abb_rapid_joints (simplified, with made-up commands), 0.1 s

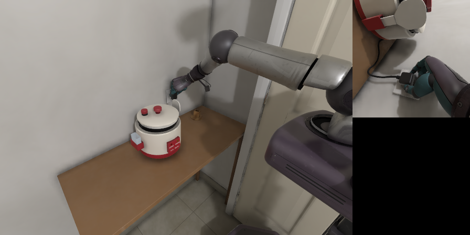R joints -15 81 -51 58 -63 -73 16, 774 51 981, 65 8 -75, -9 100 2, 17, tips 15 24 124, 15 69 125, 6 45 63, -10 42 56, -22 41 52. Torso joints 827. Camera -24 537 1401, 72 -45 -53, -54 -84 -1
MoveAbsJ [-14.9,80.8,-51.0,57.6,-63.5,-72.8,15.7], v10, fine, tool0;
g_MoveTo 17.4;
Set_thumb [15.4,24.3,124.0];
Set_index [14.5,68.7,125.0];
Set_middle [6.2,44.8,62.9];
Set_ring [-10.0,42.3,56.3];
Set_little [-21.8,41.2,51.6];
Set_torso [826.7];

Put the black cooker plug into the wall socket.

MoveAbsJ [-13.4,82.4,-50.9,52.7,-63.6,-71.5,18.2], v200, fine, tool0;
g_MoveTo 2.7;
Set_thumb [18.2,57.1,112.1];
Set_index [20.5,36.6,112.4];
Set_ring [-10.2,42.4,56.0];
Set_little [-21.6,41.7,51.2];
